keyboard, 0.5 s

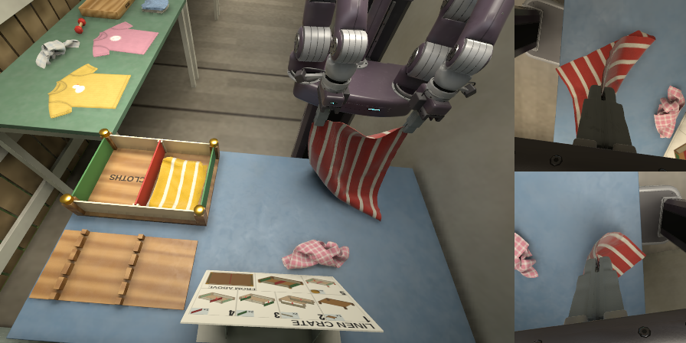R 218 495 520, -1 100 0, 5 0 100, 2. L 491 496 508, 0 100 0, -6 0 -100, 2. Base. Camera 1644, 5 83 55, 100 -6 0

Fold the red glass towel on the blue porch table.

R> r1 s1 x2 L> z3
